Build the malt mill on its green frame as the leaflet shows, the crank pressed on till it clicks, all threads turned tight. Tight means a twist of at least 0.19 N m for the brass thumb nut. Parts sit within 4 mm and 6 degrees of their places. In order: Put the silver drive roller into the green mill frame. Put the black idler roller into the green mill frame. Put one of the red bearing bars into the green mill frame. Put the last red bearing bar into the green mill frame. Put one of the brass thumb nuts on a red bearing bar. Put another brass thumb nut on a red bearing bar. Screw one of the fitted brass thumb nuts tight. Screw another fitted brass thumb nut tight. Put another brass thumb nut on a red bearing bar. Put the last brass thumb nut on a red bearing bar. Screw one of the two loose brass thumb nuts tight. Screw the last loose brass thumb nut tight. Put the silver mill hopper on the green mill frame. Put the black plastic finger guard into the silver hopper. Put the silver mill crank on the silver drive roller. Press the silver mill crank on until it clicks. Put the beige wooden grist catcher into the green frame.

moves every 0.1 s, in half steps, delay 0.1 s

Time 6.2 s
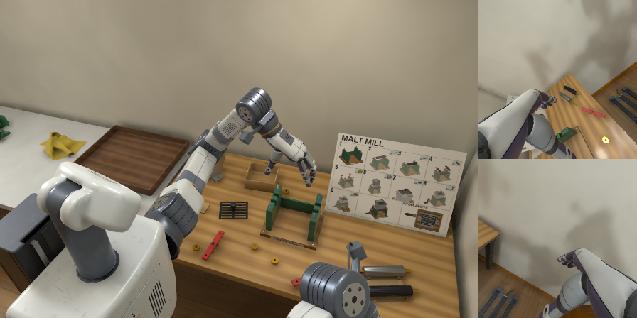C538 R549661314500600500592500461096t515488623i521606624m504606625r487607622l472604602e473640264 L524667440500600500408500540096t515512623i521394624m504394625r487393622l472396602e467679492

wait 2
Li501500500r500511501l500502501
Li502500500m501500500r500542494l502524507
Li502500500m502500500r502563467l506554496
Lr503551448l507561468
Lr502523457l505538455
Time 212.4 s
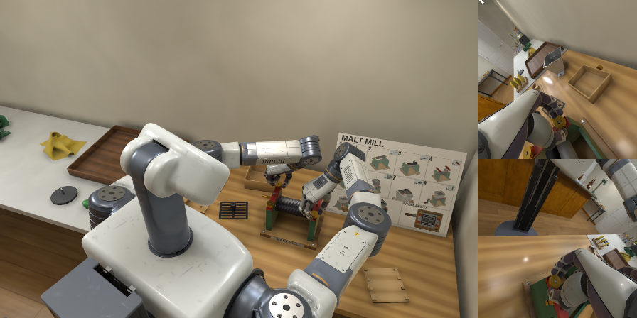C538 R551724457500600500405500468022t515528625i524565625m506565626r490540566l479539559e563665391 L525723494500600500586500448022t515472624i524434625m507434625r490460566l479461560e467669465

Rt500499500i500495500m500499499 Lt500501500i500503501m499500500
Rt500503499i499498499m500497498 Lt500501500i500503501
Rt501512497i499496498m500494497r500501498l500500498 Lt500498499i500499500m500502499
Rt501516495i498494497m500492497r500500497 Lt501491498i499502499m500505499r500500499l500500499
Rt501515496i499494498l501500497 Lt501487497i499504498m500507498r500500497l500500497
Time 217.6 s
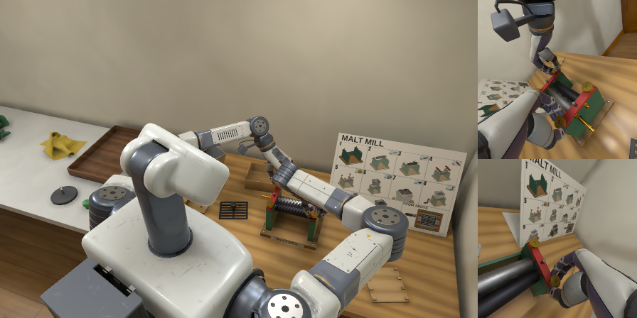C538 R551724457500600500599500516018t515530624i524563625m506563625r490543556l478542551e570661384 L525724495501600500424501565017t514469624i524437625m505437625r490457556l478458551e436671477

R500498500500466500500t500497500i500503500m500503500 L500498497501468501500t500503500i500497500m500497500
R500498497500440500500t500496500i500505500m500505500 L499500499501442501500t500504500i500495500m500495500
R500498497500422500500t500496500i500505500m500506500r500500503l500499501e543480447 L499502499500422503500m500496500
R501500499500416500500m500504500r500498506l501498505 L499500499500414500500i500498500
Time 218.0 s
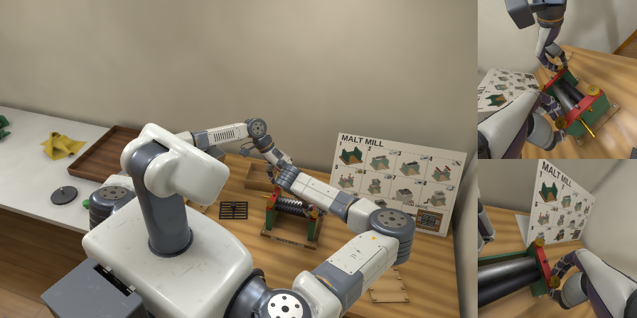C538 R551724457500600500590500545026t515526624i524567625m506567626r490543556l478542551e576659377 L525724495500600500408500540025t514473624i524432625m505433625r490457556l478458551e427670479

R501500499501418501500m500501500r500499504l500499504 L500498497500418500500t500501500r500501502l500500503e452474508
R501502499500420503500r500498505l500499503 L500500497499420499500t500501500m501499500r500502506l501502505
R500500500499420501500r500499504l500500502e529484450 L501500499499422499500r500501504l501503506e484496501
R500500500500420500500r500498503e522476459 L501500499499420499500r500503504l500501503
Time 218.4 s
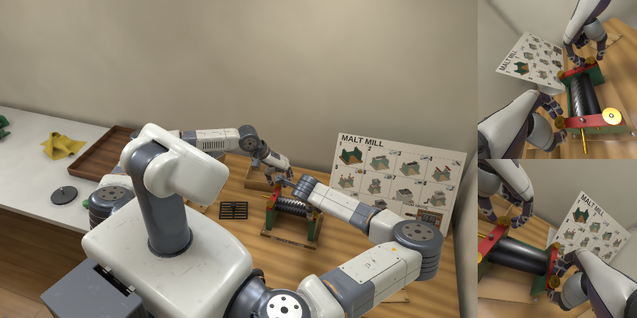C538 R551724457500600499550501587030t515524624i524569625m506569626r490541562l478540555e584656366 L524724494500600500401500483028t514474624i524431625m506431625r490459560l478459555e420667480

R500500500501418501500r500500502l500500502e518468466 L500502500500416500500t501501500i500499500r500502503l500500502
R501502499500420503500r500500502 L500500500500416500500r500501503l500500502
R503500500500426503500l500500502 L503500500500424500500r500500502
R504500501501432501500 L501500501500430500500r500500502
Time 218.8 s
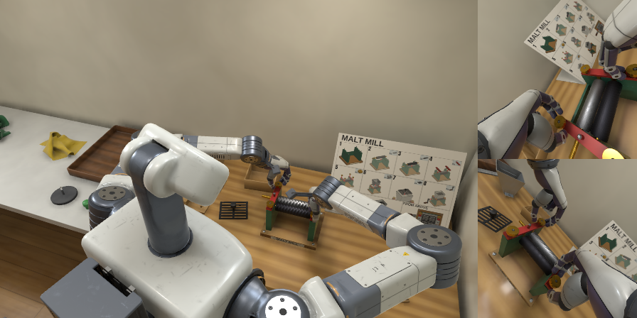C538 R551724457500600499495501600030t515524624i524569625m506569626r490541565l478540558e586651361 L524724494500600500427500432030t515475624i524431625m506431625r490461564l478460558e424669479

R503500503501434501500l501500501 L501502499500434500500r500500502l500500501
R501500501500432500500e499546501 L501500499499432501500r500499501e555508491
R500500500500428500500l501500501e491572505 L501500501499428501500r500499501l501501501
R499502499500424500500l500499501 L501500501500426503500
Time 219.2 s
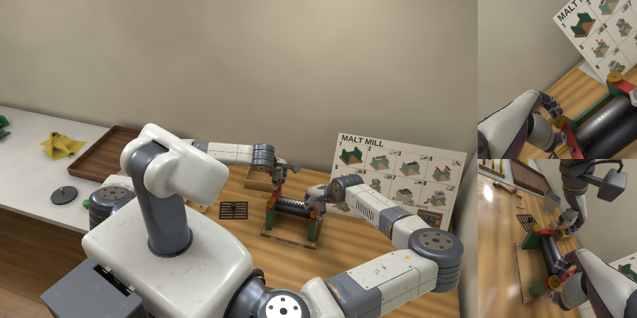C538 R551723457500600499450501586030t515524624i524569625m506569626r490541566l479540559e586659361 L525724494500600500467500406030t515475624i524430625m506431625r490460566l478460559e434671478

R501502499500416500500 L503502500500418500500
R500500500501404499500 L501502501500404500500e587512469
R500500503500392500500 L500502500499394501500
R500500503500384500500 L501502499499386501500e601498455
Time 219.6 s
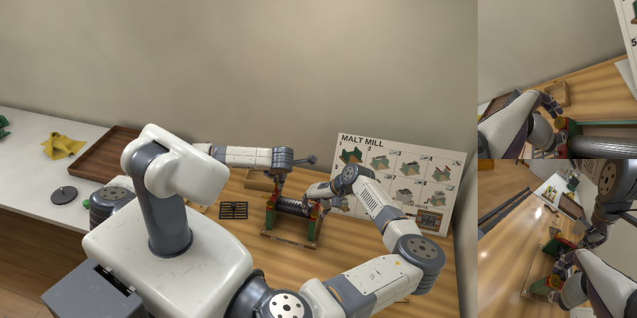C538 R551724457500600500409501541030t515524624i524569625m506569626r490541566l478539560e578666373 L525724494501600500528500404030t515475624i524430625m506431625r490460566l479461560e451674472

R499500501500388500500 L501504499499390501500e594472459
R499498501500416500500 L499498501500416503500e571462470
R500498500500446497500 L499494501501448501500e543470481
R501500499500476497500 L499498499500476500500
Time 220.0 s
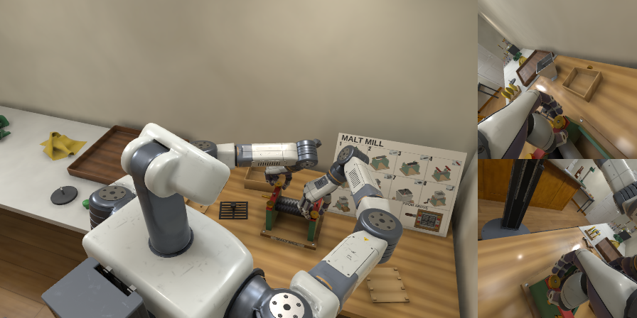C538 R551724457499600500403499474030t515524624i524569625m506569626r490541566l478539560e564665390 L525724494500600500582500443030t515475624i524430625m506431625r490460566l479461560e466669465

hold
hold
hold
hold
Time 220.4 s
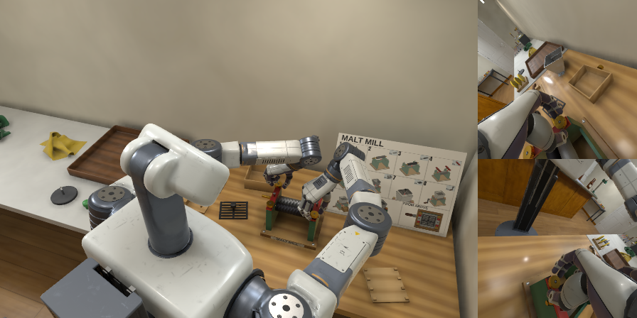C538 R551724457500600500405500468030t515524624i524569625m506569626r490541566l478539560e563665390 L525724494500600500586500449030t515475624i524430625m506431625r490460566l479461560e467668465

Rt500503500i500498500m500497500 Lt500499500i500501500m500502500
Rt500505500i500495500m500494500 Lt500497500i500504500m500504500
Rt500505500 Lm500504500
Rt500505500i500495500m500494500 Lt500497500i499504500m500504500
Rt501500500i500495500m500499500 Lt500497500i499504500m500504500
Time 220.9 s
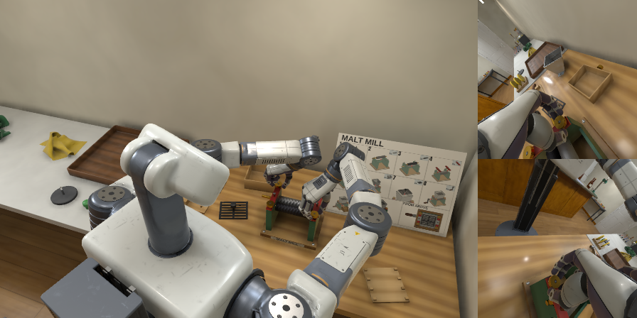C538 R551724457500600500405500468022t515528625i524565625m506564626r490541566l478539560e563665390 L525724494500600500586500448024t515473624i524434625m506435625r490460566l479461560e467669465

Rt500499500i500495500m500499499 Li500504500m500500501
Rt501507498i499498499m500496498 Lt500501500i500499500m500501500
Rt501515496i498496498m500493497r500500497l501501498 Lt500493498i499503499m500504498r500500499l500499499
Lt501487497i499505498m500507497r500500497l500500497
Rt501514496i499494498m500492497r500500497l501501497 Li499506498
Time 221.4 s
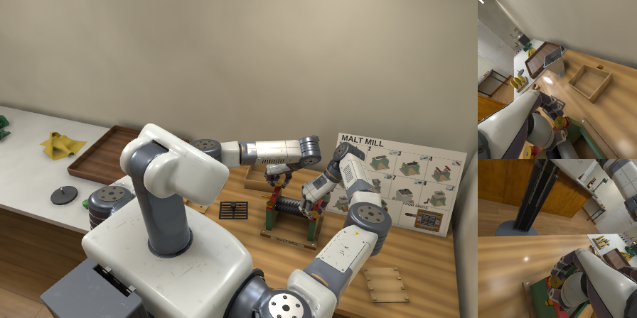C538 R551724457500600500405500468019t515529624i524563625m506563625r490541565l479539559e563665390 L525724494500600500586500448020t515471624i523435625m506436625r490460566l479461559e466669465

Ri499493498r500500497 Lt501488497i499507498m500507497r500500497l501500497
Rt501514496r500500497l500500498 Lm499508497r500500497l501499497
R500500500500502500500r500500497l500500498 L500500500500502500500t501487496e500490503
R500500500500504500500t501515496r500500497l500500498 L500500500500504500500i499507498r500500497l500500498e497484506
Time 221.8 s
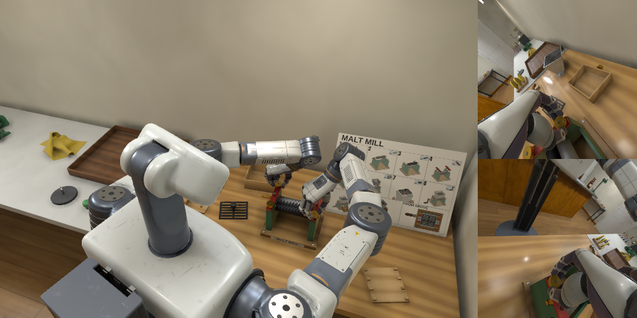C538 R551724457500600500405500468019t515529624i524563625m507563625r490540561l479540556e563665390 L525724494500600500586500448019t515470624i523436625m506437625r491460561l479460555e466668465

R500500500500506500500t502515496l500501498 L500500500500508500500r500500497l500500498e496486507
R500500500500518500500t502516496i499493498m499491497r500501497l500501498 L500500500500518500500l500500498e487480512
R500500500500532500500t502516495l500501498 L501500499500530500500r499499498l500499498
R501500499500560500500l500501498 L500500500500560500500e457476530
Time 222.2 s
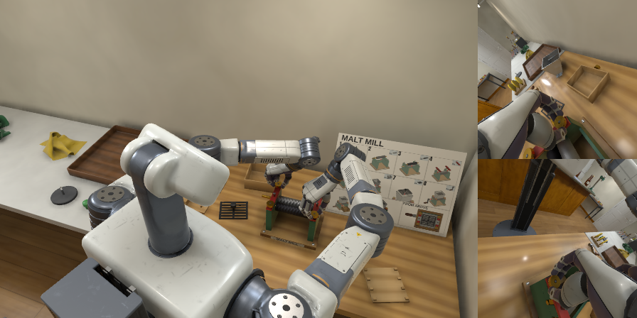C538 R551724457500600500403500477018t514530624i524563625m506563625r490541558l478541553e567665387 L525724494500600500580500440018t516470624i523436625m506437625r491460558l479460553e464664467

R501500499500592500500t502517495i499492498r499501499l500501498 L500500500500592500500
R501500499500610500500t502518494m500491496 L500498500500610500500t500486496i499508498m500508497r500499499l500499499
R500500500500612500500t503519494i498491497m500490496r500501499e566492401 L500498500500610500500t500484495i499509498
R500500500500604500500r500501499e551470420 L500500500500602500500m500509497r500499499
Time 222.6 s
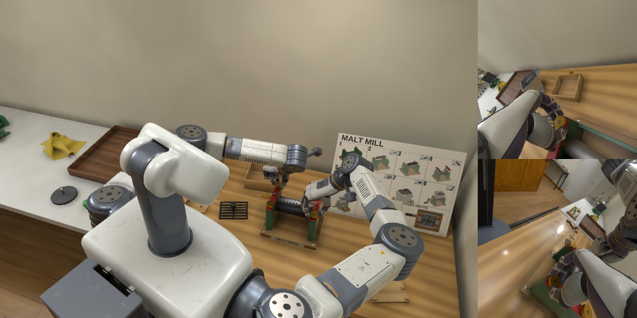C538 R551724457501600499408501540017t514530624i524563625m506563626r490542557l478542551e580666369 L525724494499600500528500404018t516469624i524436625m505437625r490459557l478459551e448660476

R500498500503588500500e536458443 L499500499501588499500r500499499
R500500500503578500500t503517495i499492498 L500498500499580499500
R500500500501574501500t502513496i499494498m500493497 L500500500499574499500
R500498500500572500500e507450493 L500500500499568499500
